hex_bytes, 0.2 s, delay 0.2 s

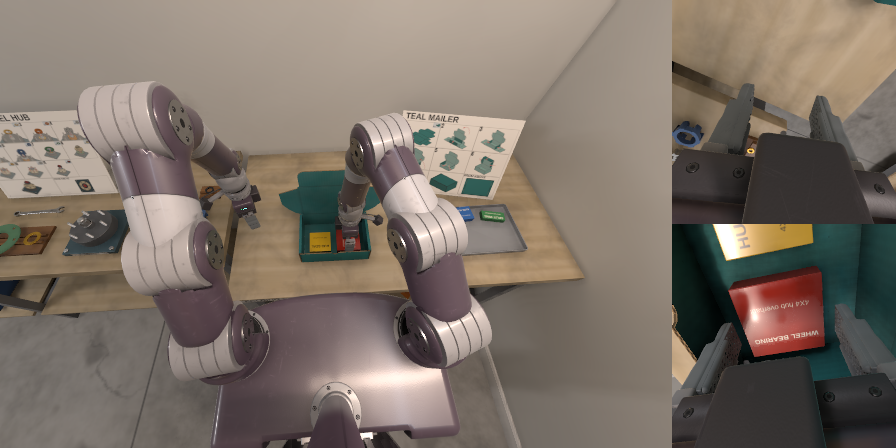R 43 776 401, 0 100 2, -5 -2 100, 94. L -256 645 400, 0 100 -1, 37 -1 -93, 56. Base. Camera 1676, 0 87 50, 100 0 0

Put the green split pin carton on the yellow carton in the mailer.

5DA8207647C083AA5300A800800800800800800670800800800
